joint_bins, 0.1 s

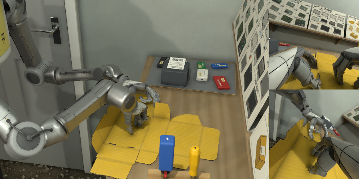R joints 40 16 -50 89 50 -62 -12, 601 88 19, 0 0 -100, 32 95 0, 37, tips 14 24 134, 26 78 136, 7 78 135, -10 43 71. L joints 1 12 -8 104 36 -35 26, 624 212 28, 38 -71 -59, -92 -26 -28, 62, tips 13 -15 134, 25 -93 135, 7 -93 135, -11 -43 71. Torso joints 824. Base. Camera 809 -995 880, -16 83 -53, 98 18 -1

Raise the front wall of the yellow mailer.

128 128 128 129 128 128 128 98 128 128 128 129 127 128 128 128 128 128 128 128 128 129 129 132 127 124 131 211 129 126 129 128 128 128 128 128 128 128 128 128 128 128 128 128
